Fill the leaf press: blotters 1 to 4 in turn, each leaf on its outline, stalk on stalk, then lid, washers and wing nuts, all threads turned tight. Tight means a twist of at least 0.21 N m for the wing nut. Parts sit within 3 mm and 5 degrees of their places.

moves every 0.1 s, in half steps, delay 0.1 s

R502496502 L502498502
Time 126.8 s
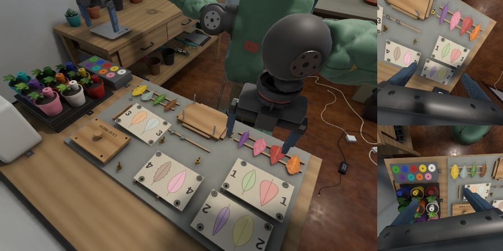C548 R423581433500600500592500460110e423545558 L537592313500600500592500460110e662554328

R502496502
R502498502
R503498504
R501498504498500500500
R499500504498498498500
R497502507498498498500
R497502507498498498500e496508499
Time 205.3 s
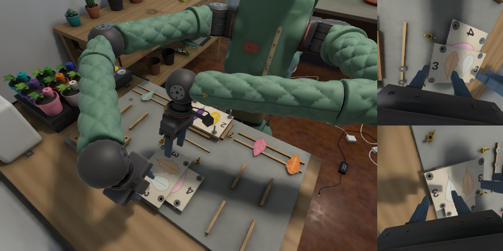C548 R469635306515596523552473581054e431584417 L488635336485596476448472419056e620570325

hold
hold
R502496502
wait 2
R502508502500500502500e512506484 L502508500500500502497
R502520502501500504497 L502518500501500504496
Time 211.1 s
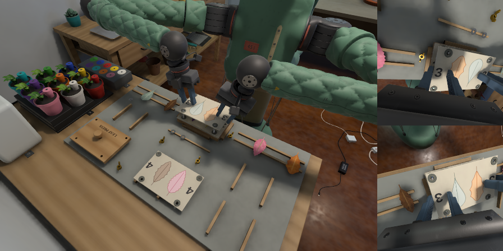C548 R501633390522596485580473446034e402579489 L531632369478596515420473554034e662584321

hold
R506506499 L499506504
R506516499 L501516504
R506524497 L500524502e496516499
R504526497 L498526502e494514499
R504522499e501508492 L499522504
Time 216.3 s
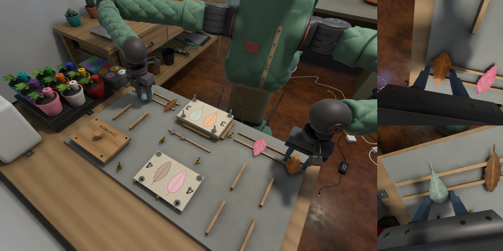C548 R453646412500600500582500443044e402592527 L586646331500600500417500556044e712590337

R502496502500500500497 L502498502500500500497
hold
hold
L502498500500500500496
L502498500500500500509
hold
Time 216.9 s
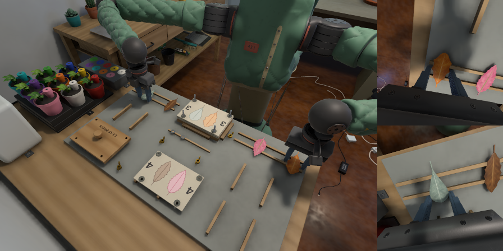C548 R453646412500600500582500443042e402592527 L586646331500600500417500556043e712590337

L502498502
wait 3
R504480499e498490488 L499480504
R506460497e498482486 L491460509
R509432495 L478432517
R511416494 L467416525
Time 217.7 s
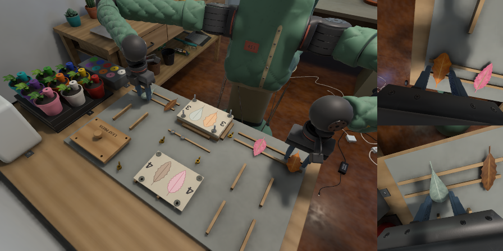C548 R454641412500600500582500443042e402590526 L585641332500600500417500556044e710587336

R515426492 L452426534e444462476
R521448489 L438450544e429466470
R524476484 L425476554e416474466
R526490482 L414490562e399484463
R528496482 L409498564e389486464
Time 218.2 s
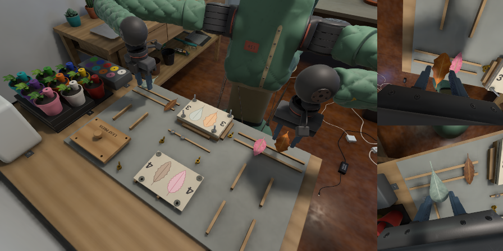C548 R457628409500600500582500443042e401586521 L571628341501600500417500556044e696579330

R528496482 L405498567e384488467
R530496481 L403498569e378488472
R530496481 L403498569e377492476
R530496481 L407498567e380494482
R530496481 L411498564e381492490
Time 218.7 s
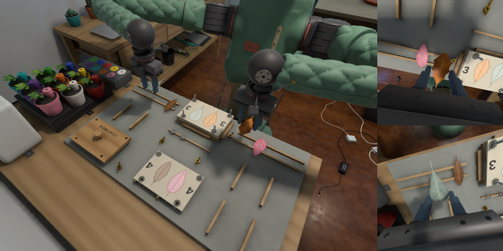C548 R464628404500600500582500443042e401582512 L546628359501600500417501556044e666574323

R530496481 L418498559
R528498484 L431500551
R526496484 L445506541
R522496487 L460514530
R519496489 L475522520e458512500
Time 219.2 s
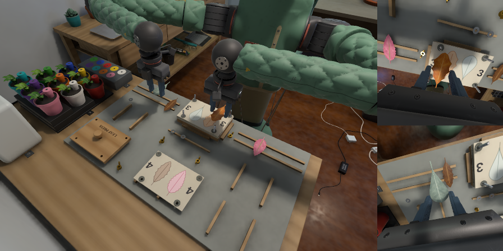C548 R470628399500600500582500443042e401580503 L526629373501600500417501556044e641572322

R515498492 L486526512
R512498496 L495522507
R508498499 L501516504
R504496499 L502506502
hold
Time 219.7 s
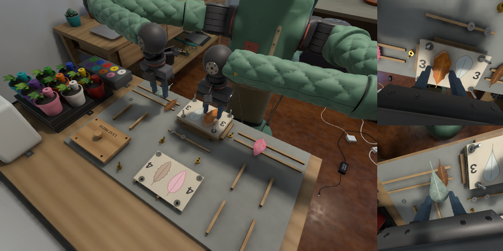C548 R473628397500600500582500443042e401579499 L522635376500600500417500556044e635575322

hold
hold
hold
L502504500
L502510498
L502512500
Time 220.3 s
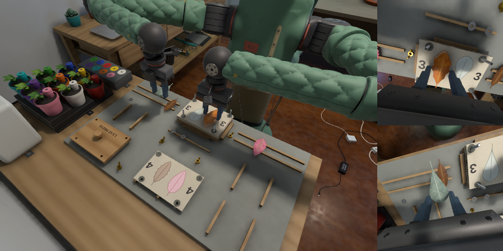C548 R473628397500600500582500443042e401579499 L522637375500600500417500556044e635576322

L502512500
L502508502
L502504502
L502500502
L502500502500500500510
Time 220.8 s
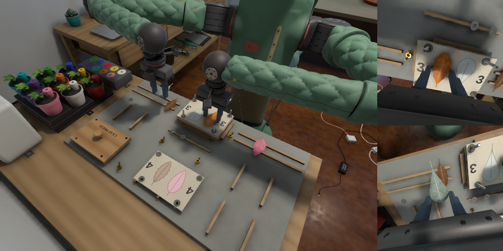C548 R473628397500600500582500443042e401579499 L522639375500600500417500556044e635577321

L502498500500500500506
hold
hold
hold
hold
L502480502
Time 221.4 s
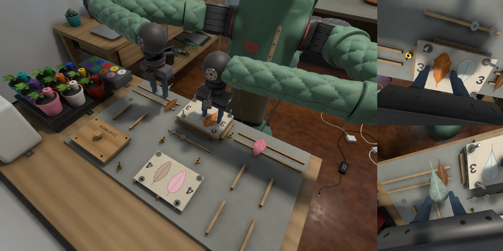C548 R473628397500600500582500443042e401579499 L522639375501600500417500556050e635577321

R506496499 L502462500498498500500
R510496497 L501442492498488500500e501468506
R515496494 L498432484500476500500e501462508
R523498490e504488471 L494448471500460498500
R528498486 L490474459497446496500
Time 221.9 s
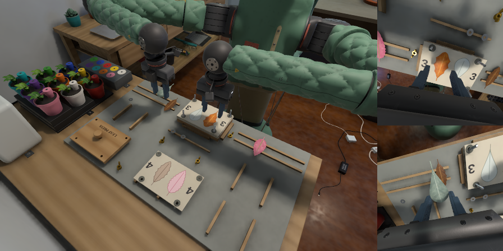C548 R474628396500600500582500443042e401578498 L521629373501600500413501549050e636571323

R535498480 L488494447499430494500
R541496476 L486496437499416492503e488488504
R546496473 L483498430501404492500e485482506
R550496472 L480496424500392490500
R550496472 L478496422503390491500
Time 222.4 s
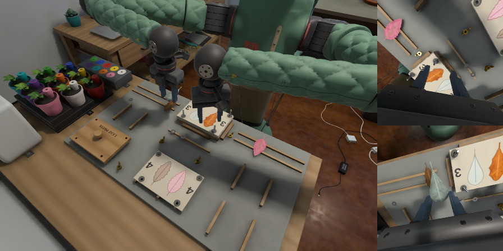C548 R483628390500600500582500443042e403574486 L517626359507600502401507485050e635565324

R550496470 L478496420505388491500e484502500
R550498472 L478498422505390493500e490498501
R550498472 L476496423505390495500e490500501
R547496475 L474496423508390497500e494506499
R543496475 L474496421510388500500e498506498
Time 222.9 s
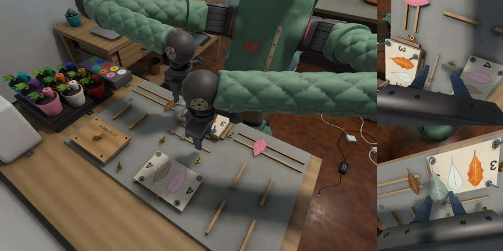C548 R496628382500600500582500443042e407570471 L511626338507599514460516410053e633563325

R537496480 L474496419508388501500e498508498
R530500485 L474496421509394503503e498508498
R523506488 L473496429507404505500e496506499
R517514493 L477496439505416505500e496504499
R510524497 L482496450503432504500e494504499
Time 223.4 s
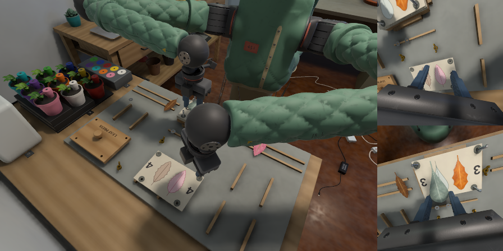C548 R504629377500600500582500443042e410568460 L503626318488597521550524417054e635562325

R504528499 L488496459503446504500e492502499
R502524502 L492496475503466504500
R502514502 L496498484501478504500
hold
hold
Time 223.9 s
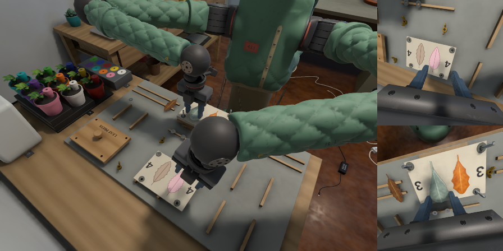C548 R505635377500600500582500443042e410571458 L499626308477596516579528446056e636560325

L502496502500500500500
hold
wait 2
R502504502
R502508502
R502512502
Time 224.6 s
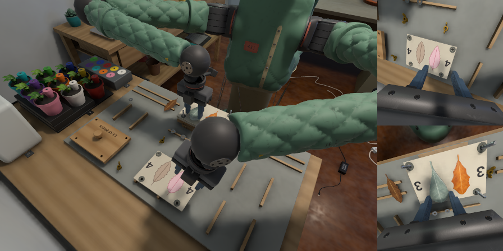C548 R505636377500600500582500443042e410571458 L499626308477596515580528447056e636560325

R502510500
R502508500
R504504499
R504500501
R502498502500500502504
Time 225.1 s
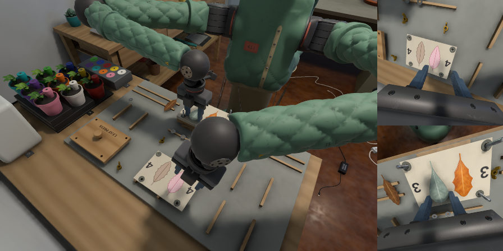C548 R505639376500600500582500443042e410573458 L499626308477596515580528447056e636560325

hold
hold
hold
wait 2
R502480502e504490497
R502462502
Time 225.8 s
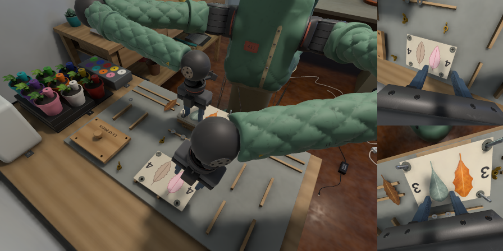C548 R505639377500600500582500443046e410572458 L499626308477596515580528447056e636560325

R502440500
R499434496500500498500
R492448485498500498500
R484476476497500496503
R474492461497500494500
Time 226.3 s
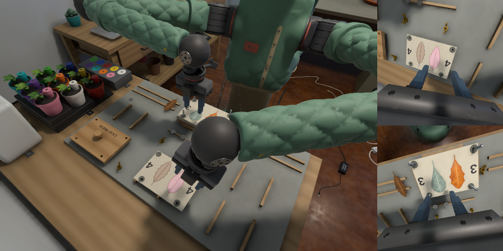C548 R504626375501600499582499443046e410567460 L499626308477596515580528447056e636561325

R466496449495500493500e496518499
R458498436493500493500e497518494
R450498425493498491503e499522490
R443496416492498489500e498526488 L504496501
R438496410490500487500e500530484
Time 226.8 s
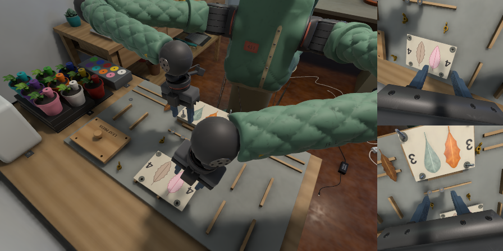C548 R494626361507600495582491444052e410570460 L499626308477596515580528447056e636560325

R438498410490500487500e503528477
R440500412490500489503e504528473 L502500502
R445510419493500491500e507530467 L502512502
R453522430493500491500e506530471 L502524502
R464534447493498493500 L504534501
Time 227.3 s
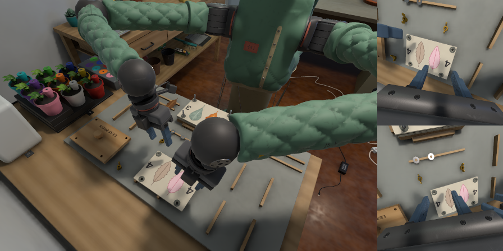C548 R477627338518598488581479445055e410576457 L499627308477596515580528447056e636561325

R471538458495500495500 L502538502
R484532472495500497500 L502532502
R491520483 L502520502e483518496
R497506494 L504506501
L504498501
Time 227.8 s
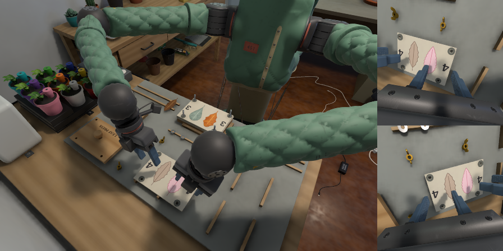C548 R470636328523596485580472447055e410582454 L499636308477596516580528447056e636565324

hold
L502498500
hold
hold
hold
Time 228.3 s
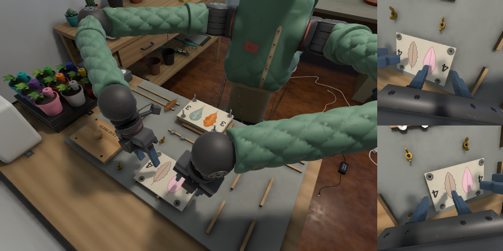C548 R470636328523596485580472447055e410582453 L499636308477596515580528447056e636565324

R502508500 L502508502500500500497
R502520500500500500497 L502520500
R502530500 L502530500
R502530500 L502528500
R502524502 L502520502
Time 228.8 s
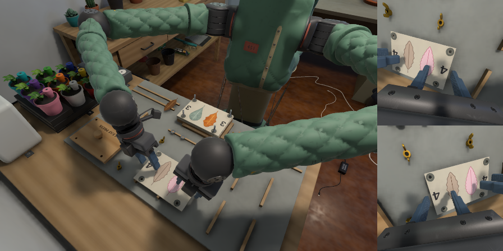C548 R470641327523596485580472447052e410584453 L499641308477596516580528447053e635567323

R502514502 L504510501
L504502501
hold
R502496502500500500481 L502498502500500500480
hold
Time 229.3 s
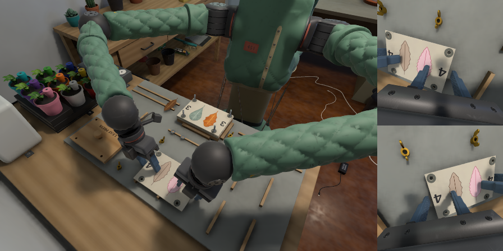C548 R470644327523596485580472447052e410586453 L499644308477596515580528447053e635569323

hold
hold
hold
hold
R507478503e506494487 L501478506
R509458507e505484493 L504458512e492488503
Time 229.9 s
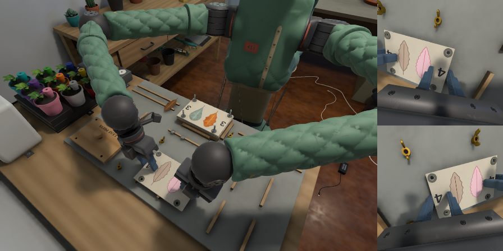C548 R469644328523596485580473447033e410586453 L500644307478596515580527447034e635569323

R515430518 L510430523e501474506
R521416533 L516414536e509466509
R530426548 L524426551e517470507
R538452561 L530452564
R544478576 L536478579
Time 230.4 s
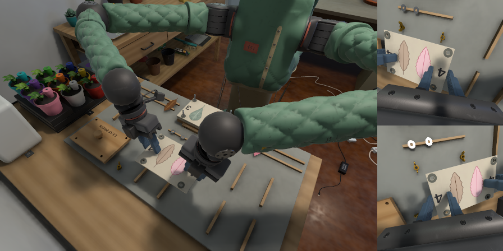C548 R473628335522596485580473447033e409579458 L504628315477596515580527447034e640560325

R550492590 L544490592e537490503
R553498597 L548496602e537488504
R556496605e485502551 L551496608500502502500e537486506
R559496606e487502548 L553498609e535488507
R559498606e489504548 L553496609e533488507
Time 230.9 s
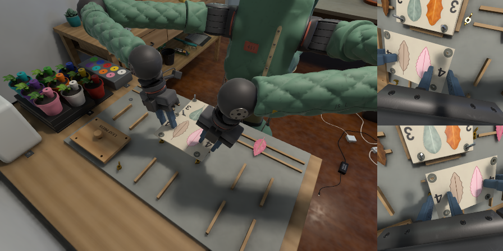C548 R485627359522596484580473447034e405579472 L515627339477596514580527446034e652553327

R555498599500502498500e490506544 L550496604e527492506
R553500593e492506540 L547498596e523492505
R545500580 L539500583e515494504
R538502567 L533502570e509498503
R530504552 L526504555e504500501
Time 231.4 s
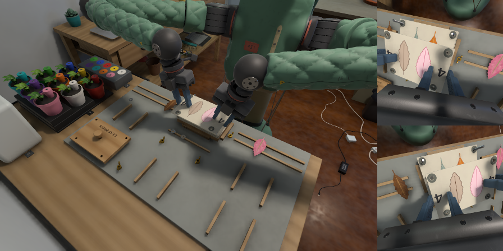C548 R497627383522596484579473446034e402579485 L527627362477596514580527446034e661548330

R524504537 L518504540
R515504522 L510504525
R512502510 L506502513
hold
R506498501
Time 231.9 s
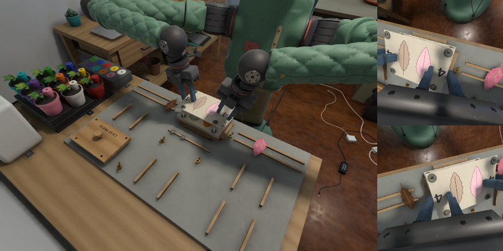C548 R501629389523596484579472446034e402580488 L531628369478596515580527446034e662547331

R504498501500500500500
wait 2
R504502497 L501502504
R504508497500498500500 L501508504
R504512497 L500512502
R504512499 L498514502
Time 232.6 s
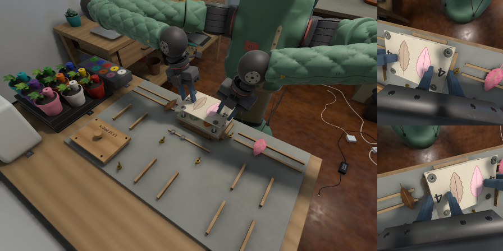C548 R501630389522596485580473446034e402580488 L531629369478596515580527446034e662547330

R504512499 L499512504
R504508501 L501508504
R506504501
hold
hold
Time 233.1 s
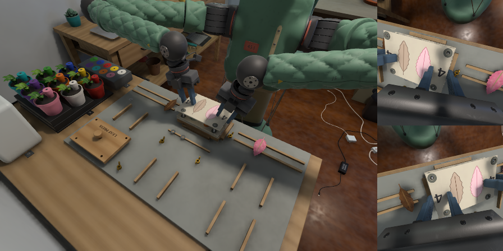C548 R501633389522596485580473446034e401581488 L531632369478596515580527446034e662549330

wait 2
R504508499 L500508502
R504518499 L500520502
R504524499 L500524502
R504520499498500498513 L501520504500500502513
L501510504
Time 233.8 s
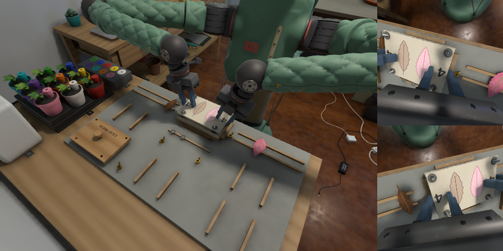C548 R501636389522596485580473446033e401583488 L531636369478596515580527446034e661551329

R504502499
hold
R502498502
hold
hold
hold
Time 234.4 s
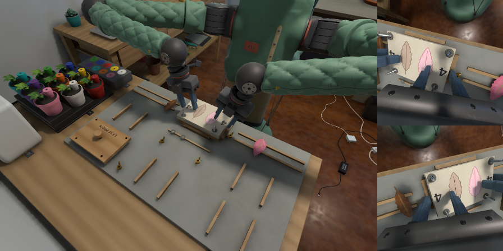C548 R501638389523596484580472446046e401584488 L531638370477596515579528446047e661552329

R500480502502500502500 L502480500e496494503
R499462504 L506462499500500498500
R491444509503500504500e503478504 L515444492497500496500
R484440515503500508500e503472508 L528442486497500494500
R477454520506500511500 L542458473495500493500
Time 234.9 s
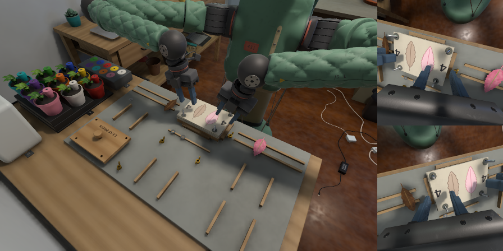C548 R499630390521597486580474446046e401581489 L532630368479597514580526446047e662548330

R469478525508500513497 L553482466492500489500
R460500528510502515500 L566500456490500485500e538496508
R454510531513502516500 L575510450489500483500e542496510
R456524533513500516500 L581524447489500483500e544504508
R462536530510500515500 L578536452489500483500e535510505
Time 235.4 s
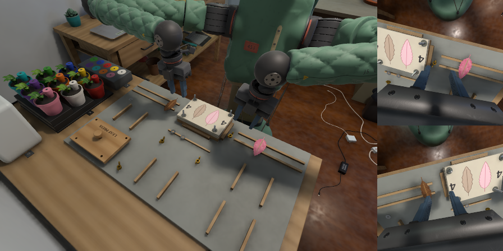C548 R489628397509599494582489444043e401578494 L548628357490599507582512444047e674545334

R469546525508502513500 L563546460490500485500
R475546520506502511500 L550548468492500489500
R484534513503500508497 L535538478495500493500
R491522509503500504497 L523522488
R497508507502500502497 L512508496498500498500
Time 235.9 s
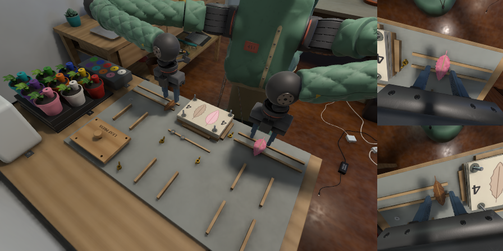C548 R482639402500600499582499443043e401582498 L561639349499600501583501444047e682548334

R500500502 L506500499
hold
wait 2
R504506501 L502508500
R504516499 L502518500
R502522500 L502524502
